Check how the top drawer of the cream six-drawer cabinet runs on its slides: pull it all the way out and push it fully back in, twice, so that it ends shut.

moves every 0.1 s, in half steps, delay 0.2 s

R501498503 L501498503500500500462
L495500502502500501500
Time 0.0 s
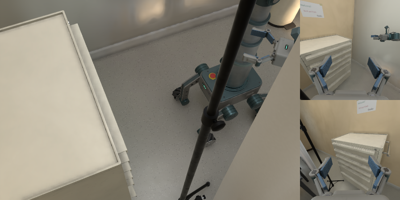C561 R501709508447508415416506553096e546717631 L577695411408506539539501592096e686741410

L486506503506498501500
L471512501513494499500
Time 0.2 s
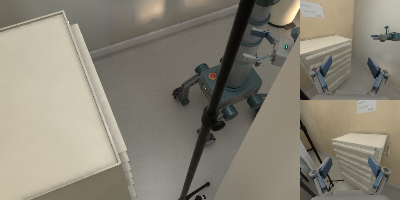C561 R501709508447508415416507553096e546717631 L577695411408506539539501592083e686741410

L456520501520492500500
R502496501 L441528501524490500500
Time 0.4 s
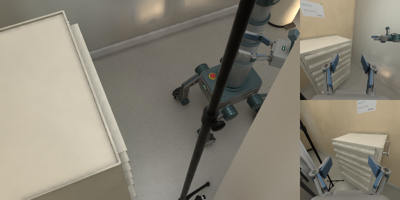C561 R501709508447508415416507553096e546717631 L574697411407505537537496593058e685742410

L426536501529488499500
L415540500533488499500
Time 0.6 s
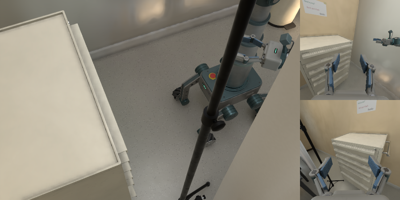C561 R501709508447508415416506553096e546717631 L567700411406501535534488593058e683742409

L410542501533486499500
L411542499533486499500
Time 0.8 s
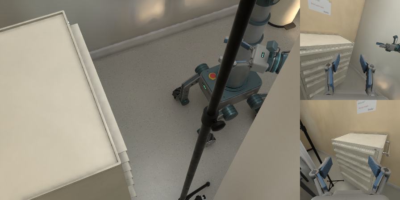C561 R501709508447508415416506553096e546717631 L557705411405498531531476592058e679742406

L411542499533486499500e435522489
L411544499533486499500e420548513
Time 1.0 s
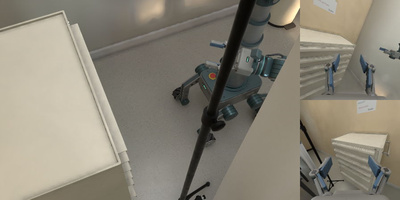C561 R501709508447508415416507553096e546717631 L547710410404494526526465590058e674742403

L410544501533486499500
L409542500533486499500
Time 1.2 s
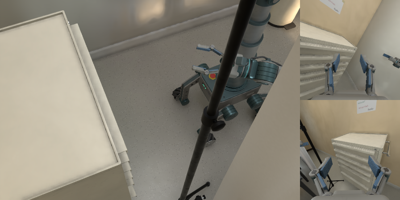C561 R501709508447508415416507553096e546717631 L537715410402492520522454586058e665747404

L409542500533486499500
L410542501533486499500
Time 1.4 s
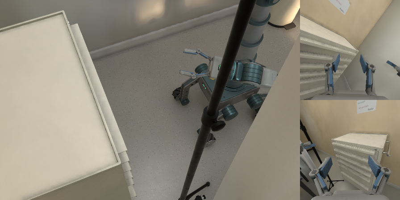C561 R501709508447508415416507553096e546717631 L527720410402490515518443580058e654755410

L410542501536486498500
L412542501536486498500
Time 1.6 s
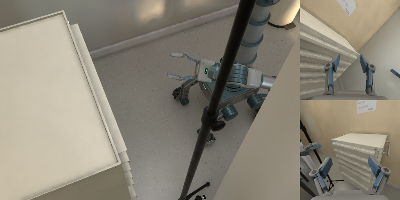C561 R501709508447508415416507553096e546717631 L517724410401488509514434573058e644761418

L413542500533486499500
L418542497533486499500
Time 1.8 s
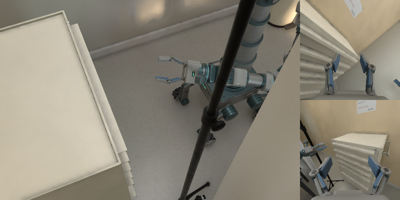C561 R501709508447508415416507553096e546717631 L507729410401488502511424564058e633765427

L423540497536486498500
L428538495536486498500
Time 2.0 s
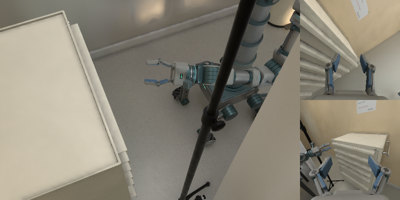C561 R501709508447508415416507553096e546717631 L497734410401488497508417555058e624766435

L433538495536486498500
L439538495536486498500
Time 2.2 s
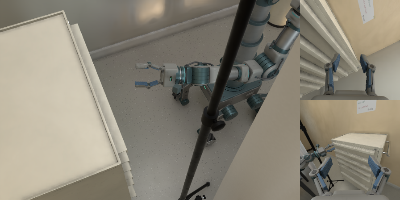C561 R501709508447508415416507553096e546717631 L489738410401490491505410544058e615766442

L443536495533486499500
L450532494533486499500
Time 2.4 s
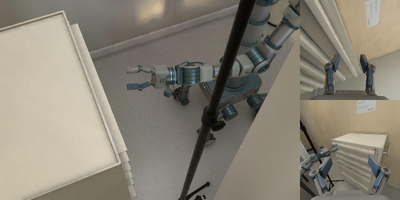C561 R501709508447508415416507553096e546717631 L482743409402492485503405532058e608764448

L460528491533488499500
L470524494531490498500
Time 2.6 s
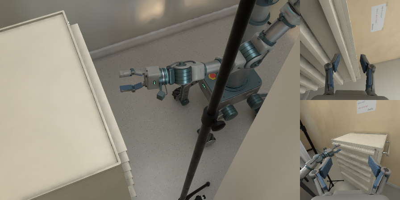C561 R501709508447508415416507553096e546717631 L476746409402494479502402521058e601761453

L479518493525490498500
L488512497516492498500
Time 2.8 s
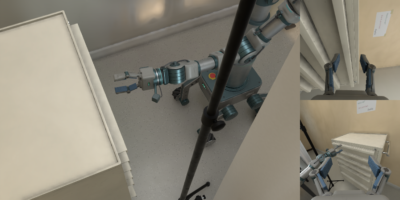C561 R501709508447508415416507553096e546717631 L472749408403497475501400509058e597759457

L494506498512496498500
hold
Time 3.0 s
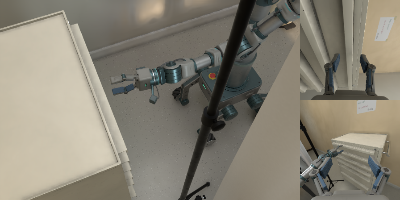C561 R501709508447508415416507553096e546717631 L470751408404499473501400503058e594757460

hold
L503498499500498500500
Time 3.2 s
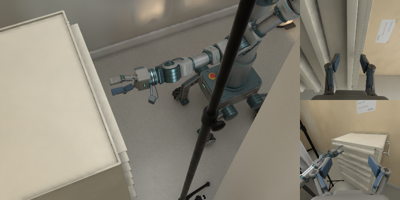C561 R501709508447508415416507553096e546717631 L470752408404500472500400500058e593756461

hold
L503496499500500500484
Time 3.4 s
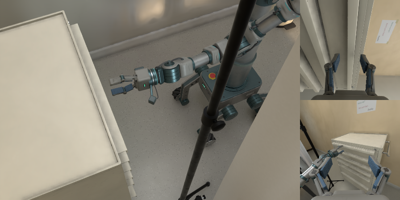C561 R501709508447508415416507553096e546717631 L470752408404500472500400500058e593756461

L495496496
L483496493
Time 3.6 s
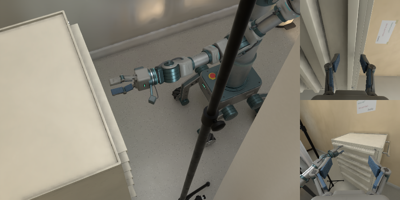C561 R501709508447508415416507553096e546717631 L470752408404500471500400500056e592756462

L468494488
L456494485
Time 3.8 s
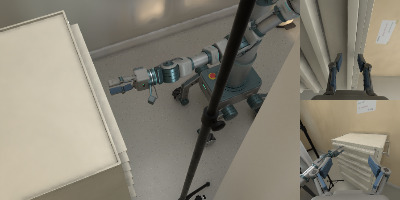C561 R501709508447508415416507553096e546717631 L468752407404500472500400500042e591755460

L461494485
L474496489
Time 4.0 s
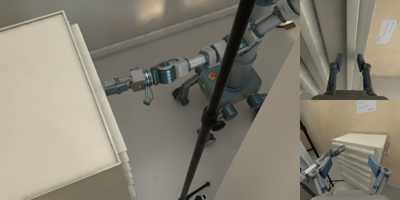C561 R501709508447508415416507553096e546717631 L462751406404500472500400500042e588752455

L490496493
L499496497
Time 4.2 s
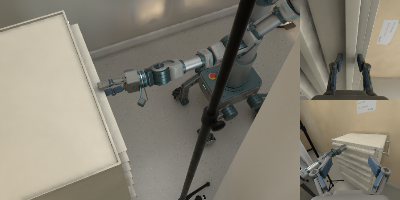C561 R501709508447508415416507553096e546717631 L459751405404500471500400500042e586749451

hold
L504496500500500500460
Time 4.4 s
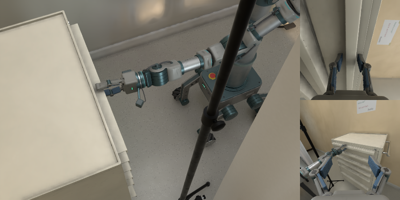C561 R501709508447508415416507553096e546717631 L458751404404500471500400500042e585749450

L504496500500500500460
L504496500502500501460
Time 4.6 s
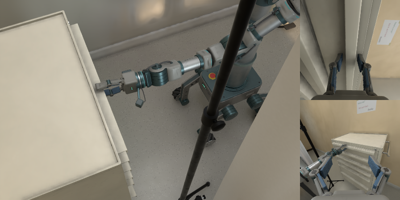C561 R501709508447508415416507553096e546717631 L458751404404500471500400500042e585749450

L504496500502500501469
hold
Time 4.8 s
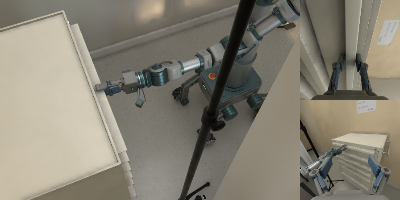C561 R501709508447508415416507553096e546717631 L458751404404500471500400500023e585749450

L509500504
L521498507
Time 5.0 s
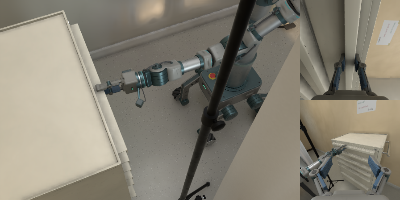C561 R501709508447508415416507553096e546717631 L458751404404499471501400500023e585749449

L539498515e519524541
L561498524e533536560
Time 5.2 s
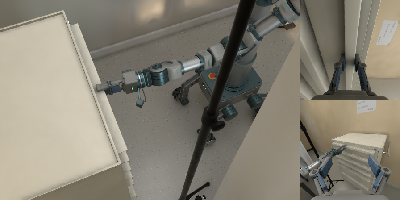C561 R501709508447508415416507553096e546717631 L459751405404499472501400500023e586750452

L585498535e545540578
L601498539e556540587
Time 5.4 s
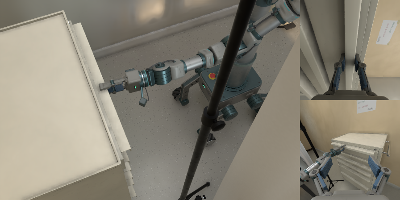C561 R500709508447508415416507553096e546717631 L465751407404499472501400500023e590754457

L604498541
L603498540e572534566
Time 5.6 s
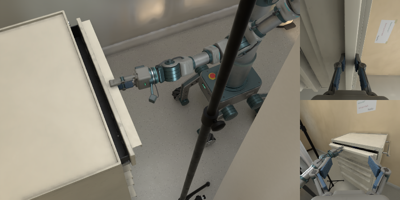C561 R501709508447508415416507553096e546717631 L476751411404499472501400500023e598759467

L599498538e578530551
L601498539e583526545
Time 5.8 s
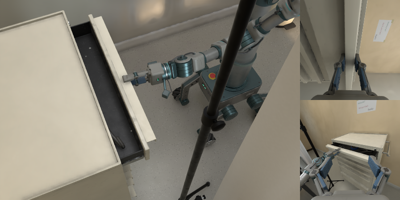C561 R501709508447508415416507553096e546717631 L487751416404499472501400500023e607764474

L603498540e584520547
L604498541
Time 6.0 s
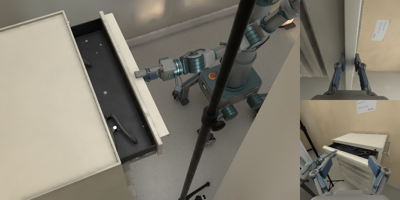C561 R501709508447508415416507553096e546717631 L498751420404499472501400500023e617767479

L604498541e591508541
L603498540e599504532
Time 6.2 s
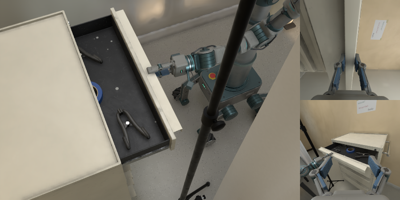C561 R501709508447508415416507553096e546717631 L510751424404499472501400500023e627769484

L599498538
L595498537
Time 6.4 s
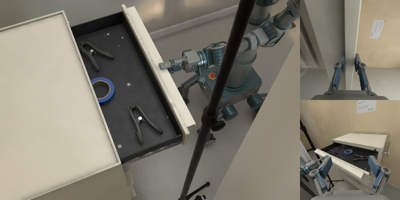C561 R501709508447508415416507553096e546717631 L521751429404499471501400500023e639770486

L583498534
L572498529
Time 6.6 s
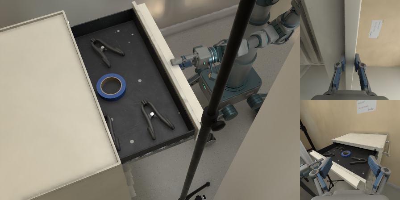C561 R501709508447508415416507553096e546717631 L531751433404499471501400500023e650769490

L558498523
L547498518
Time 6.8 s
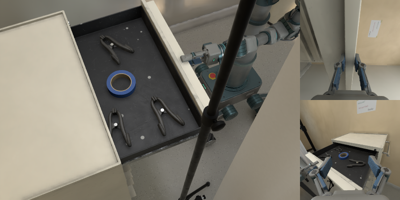C561 R501709508447508415416507553096e546717631 L539751436404498471502400500023e659767492

L534498512
L523498508
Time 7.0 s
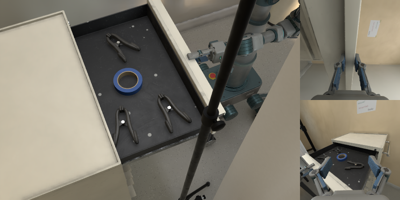C561 R501709508447508415416507553096e546717631 L544751438404498471502400500023e665765494

L515498505
hold
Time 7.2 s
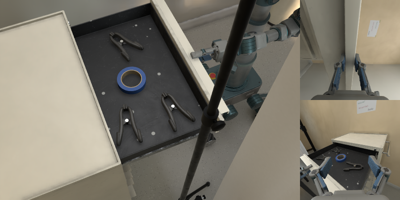C561 R501709508447508415416507553096e546717631 L546751439404498471502400500023e666764494

hold
hold
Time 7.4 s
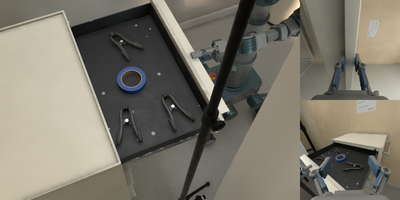C561 R500709508447508415416507553096e546717631 L546751439404498471502400500023e667764494

L514498504
L500498500
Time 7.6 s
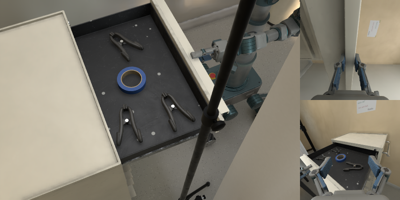C561 R501709508447508415416507553096e546717631 L546751439404498471502400500023e667764494

L483498493
L452498479
L425498468
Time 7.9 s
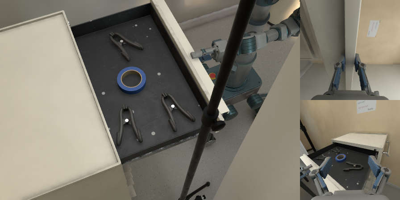C561 R501709508447508415416507553096e546717631 L545751438404498471502400500023e664765494

L409498463
L407498462e397514471
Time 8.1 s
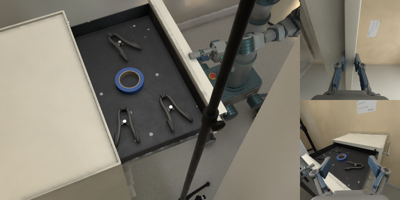C561 R502708509447508415416506553096e546717631 L540751436404499471501400500023e655767493

L411498464e404510465
L413498465e405502468
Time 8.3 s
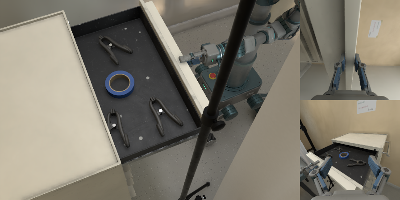C561 R501709508447508415416507553096e546717631 L529751432404499471501400500023e643769489

L413498465e408496467
L411498464e409490463
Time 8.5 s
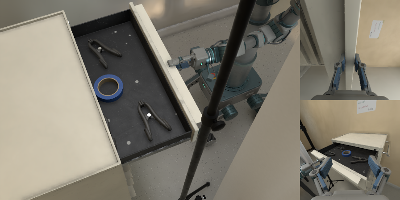C561 R501709508447508415416507553096e546717631 L519751428404499471501400500023e633770485

L412498462e413486460
R503498499 L412498462e416482457
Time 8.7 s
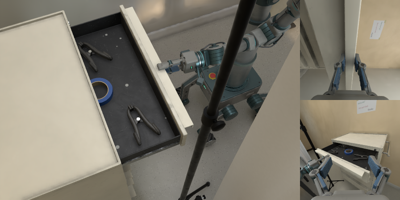C561 R501709508447508415416507553096e546717631 L509751424404499471501400500023e624769480

L414500463e419476454
L413500465
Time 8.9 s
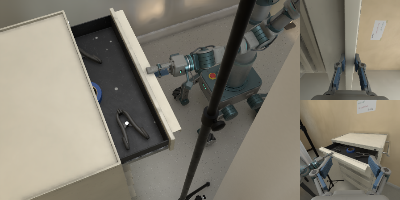C561 R501709508447508415416507553096e546717631 L498751420404498471502400500023e615767475

L413500465
L412500462
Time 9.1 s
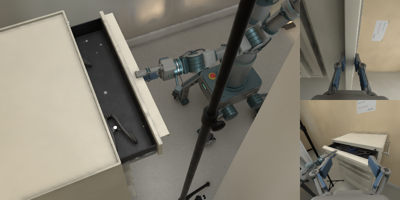C561 R501709508447508415416507553096e546717631 L488751416404498471502400500023e607764469

L415500465
L420500468
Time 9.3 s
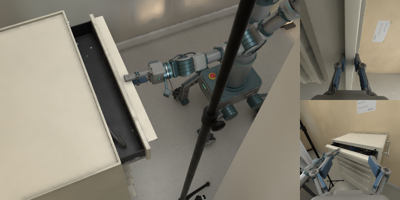C561 R501709508447508415416507553096e546717631 L478751412404498471502400500023e599760463

L435500474
L450500479
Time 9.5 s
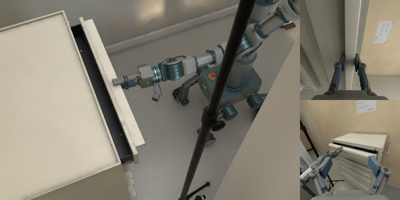C561 R501709508447508415416507553096e546717631 L468751408405498470502400500023e592755455

L469500487
L483500493
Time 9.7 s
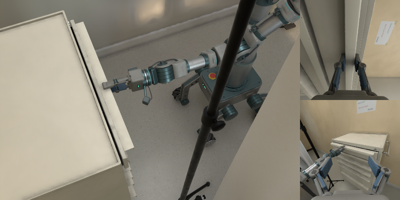C561 R501709508447508415416507553096e546717631 L461751405405498470502400500023e587750449

L495500496
hold
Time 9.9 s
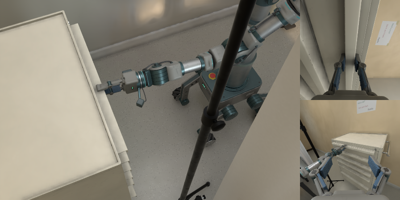C561 R501709508447508415416507553096e547717631 L458751404404498471502400500023e586749446

L506500501
L519500506
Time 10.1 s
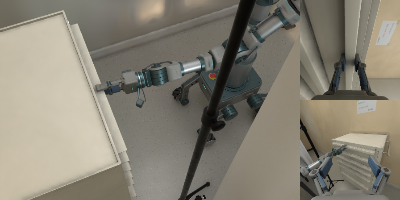C561 R502709508447508415416507553096e547717631 L458751404404498471502400500023e586748446

L542500518
L569500527e539544565
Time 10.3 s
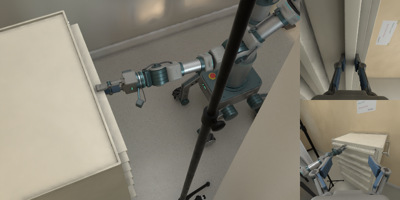C561 R501709508447508415416507553096e547717631 L459751404404498471502400500023e587750448

L591500537
L598500540
